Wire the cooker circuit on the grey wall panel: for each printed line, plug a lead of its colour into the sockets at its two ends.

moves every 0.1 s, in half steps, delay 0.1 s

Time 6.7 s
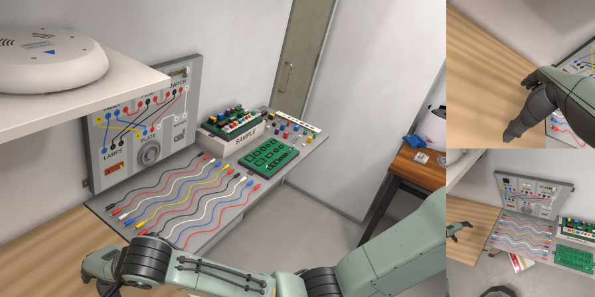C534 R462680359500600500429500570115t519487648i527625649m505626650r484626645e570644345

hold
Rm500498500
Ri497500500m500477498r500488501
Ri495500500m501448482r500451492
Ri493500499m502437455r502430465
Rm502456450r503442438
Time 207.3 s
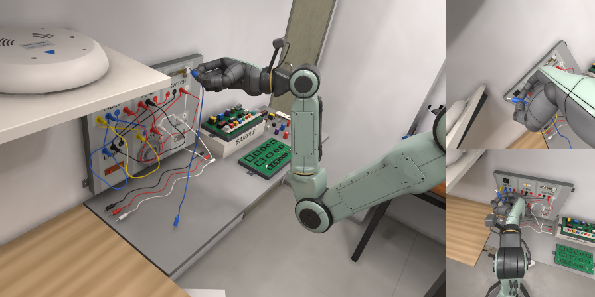C534 R496588447409521465468516593000t523542629i525566631m508554576r486552568e587654415

R534616546461534484500
R526618538459530483500
R514624521458524480500
R503628505457516478500
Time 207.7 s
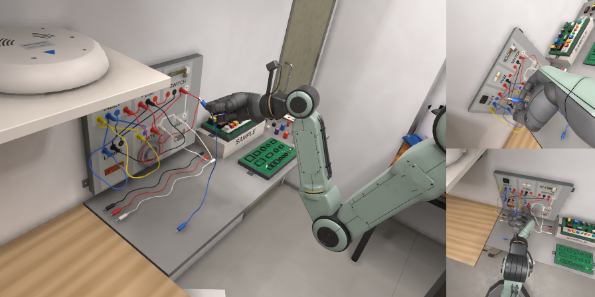C534 R503614458405525481495547588000t523542629i525566631m508554576r486552568e598660407

R490626497455514477500
R481622500455516475500
R457598516460516475500
R433570531463516478500
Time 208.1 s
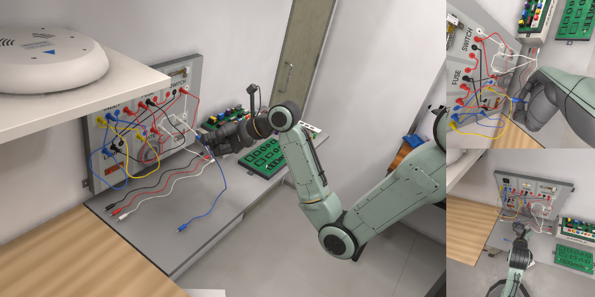C534 R502643459408535483515573567000t523542629i525566631m508554576r486552568e600661404

R424548541467514479500
R421530544474512481500
R421516544478510485500
R427508546485508489500
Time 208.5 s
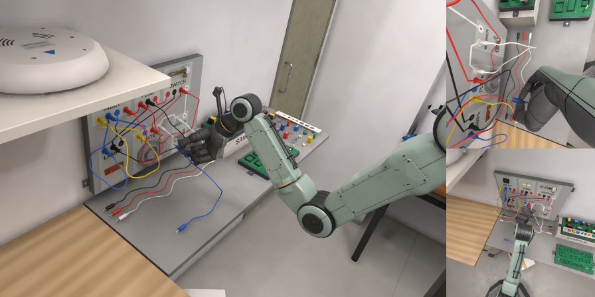C534 R486655467412545483533583544000t523542629i525566631m508554576r486552568e584653415

R432504550492506493500
R439500548
R449498543
R466496529500500500500
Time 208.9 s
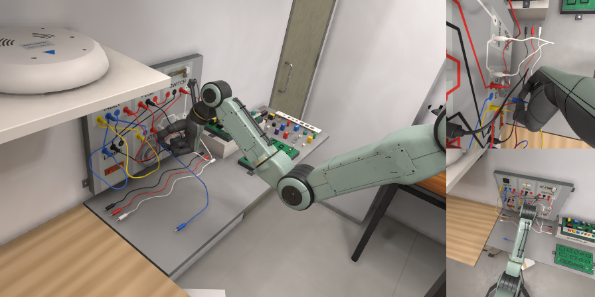C534 R470657477414549482540584535000t523542629i525566631m508554576r486552568e570641425

R482496517
R493498508t500505498m500500499r500500499
Rt500503499i501496499
R500498500m500500501r500499501
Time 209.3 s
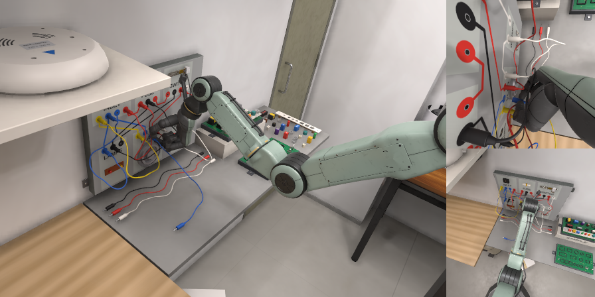C534 R465657481415549482541584535000t523542629i525566631m508554576r486552568e566636428

Rm500499503r501499503
Ri500496498m500499504
R500500500r500499503
hold
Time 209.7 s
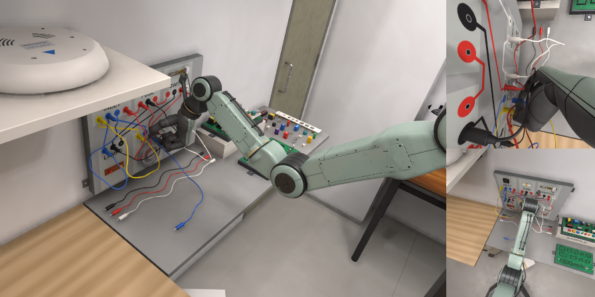C534 R465657481414549482541584535000t522541629i525566631m508553579r487551570e566636428

hold
hold
R497500501
R494500505
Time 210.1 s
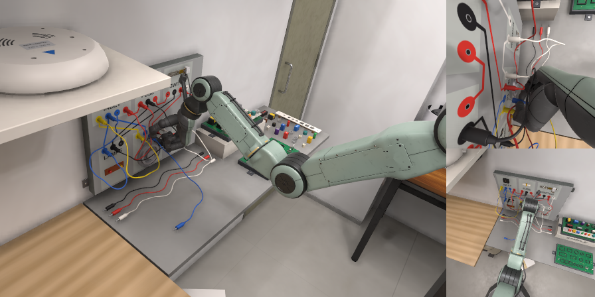C534 R465657481414549482540584535000t522541629i525566631m508553580r486550572e566636428

R492500506
R492500506
R496496507
R500492508
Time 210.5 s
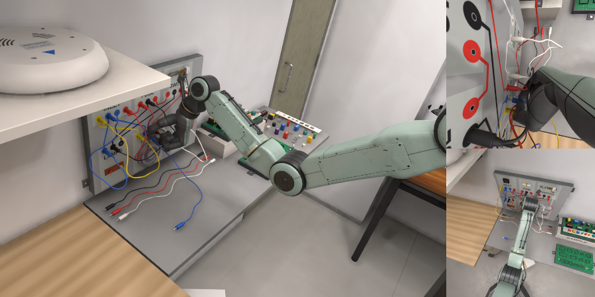C534 R463657482414549482540584535000t522541629i525566631m508553580r486550572e565635429

hold
Rt500504498
Rt500505498i501495497r500501499
Ri501494497m500501498r500501498
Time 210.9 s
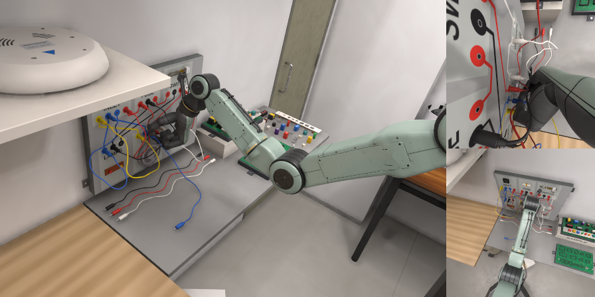C534 R463656483414548482540584535000t522542629i525566631m508553580r486550572e565634430

Rt501506498m500501497r500501497
Rt501507497i501493496
Rt501510495i502490494
R497500501t501511495i502489494m500500499
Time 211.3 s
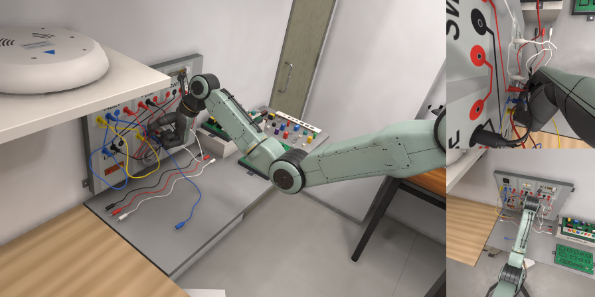C534 R463656483414548482540584535000t522542629i525566631m508554577r486551569e565634430

Rr500501499
R497500503
hold
R497500503
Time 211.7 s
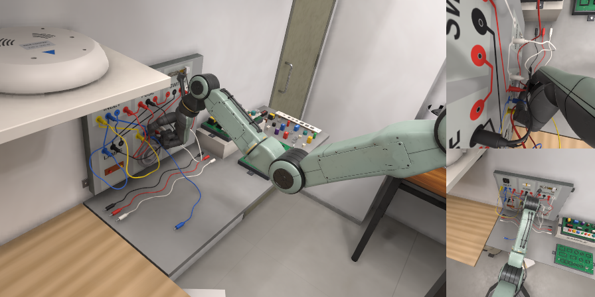C534 R463657484414548482540584535000t522542629i525566632m508554576r486552568e565634430

R495500503
R494500505
R492500506
R492500506
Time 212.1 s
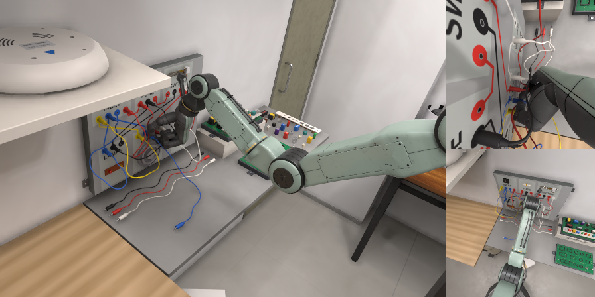C534 R463657484414548482540584535000t521542629i524566632m508554576r486552568e564633430

R492500506
hold
hold
hold
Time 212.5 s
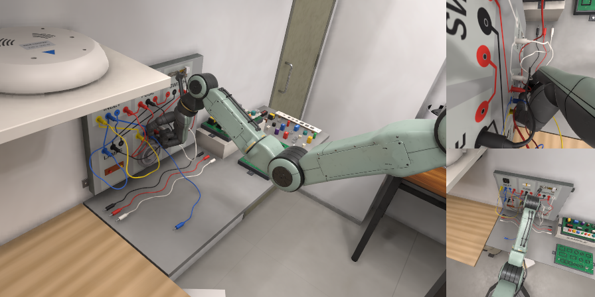C534 R462657484414548482540584535000t521542629i524566632m508554576r486552568e564633430

hold
R495498503t504517491i504483489m500500501r500499501
R494498505t505524485i506476483
Rt505525485i506476482
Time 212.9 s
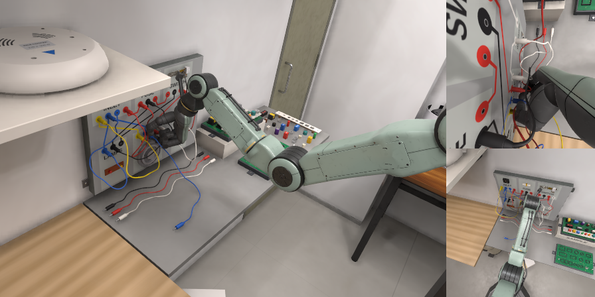C534 R462657484414548482541585535000t521543629i524566632m508554576r486552568e564632430

R492500506t505525485i506475482m500500499r500501499
R491500508
R491498510
R488498511
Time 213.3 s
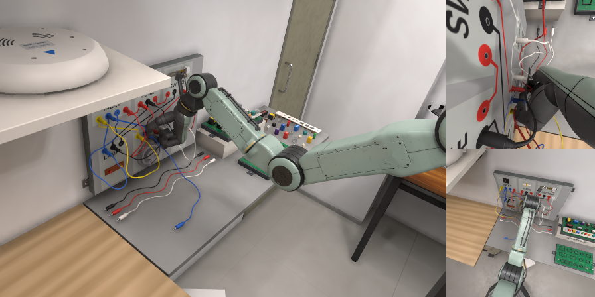C534 R461657484414548482540585535000t521543629i524566632m508554576r486552568e564632431

R486498512
R485498514
R483500514
R483500515
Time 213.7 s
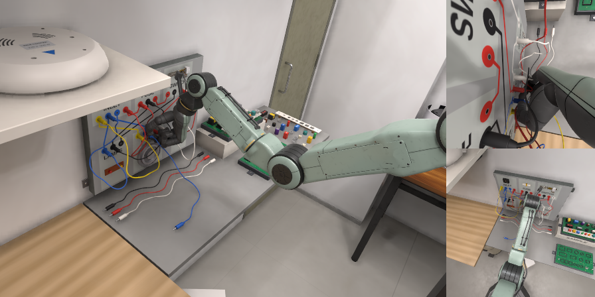C534 R461656485414548482541585535000t519544628i524567632m508554576r486552567e563631431

R483500514
R485500514
R483500515
hold
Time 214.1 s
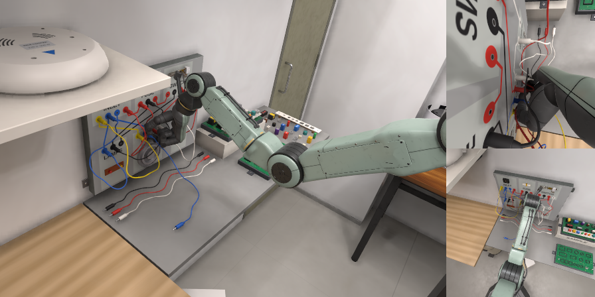C534 R460657485414548482541585534000t519543628i524567632m508554576r486552567e562630432

R488500513
R493500508
R494500506
hold
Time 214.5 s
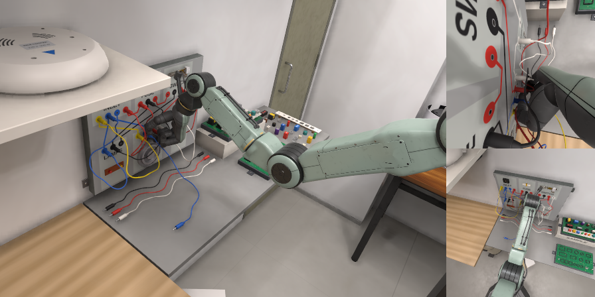C534 R460656486414548483540585535000t519543628i524567632m508554576r486552567e563631431

hold
hold
R496498507t506522487i505477483m500500501r500499501
R500496508t505511494i503489491m500499506r500498505
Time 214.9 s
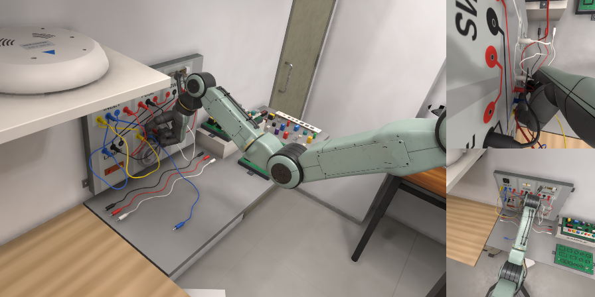C534 R460656486414548483540585535000t519543628i524567632m508554576r486552567e563631431

R512490510t503498499i500504497m500499510r500499506
R531478516t502493500i498510498m499501509r501497509
R559462519t501492501i498510499m499500508r500498508
R588452521503498499500i499507498m500500504
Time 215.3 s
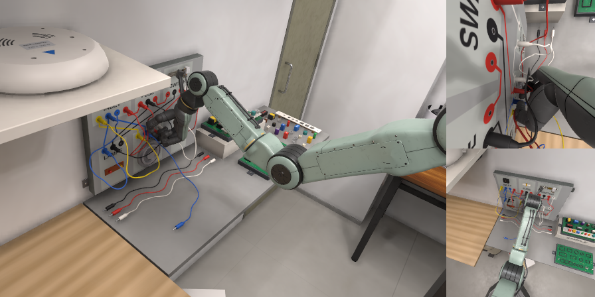C534 R462655486414548482540585535002t522542627i524573632m508553585r486550574e564632432

R607446515510492503500t500498500i500499496m500500503r500500502
R614454498517484505500t501509499i500501495m500500501
R603472474527474508500t502520494i502493495m500500497r500501497
R578494451536466511500t503525490i503487494r500500496
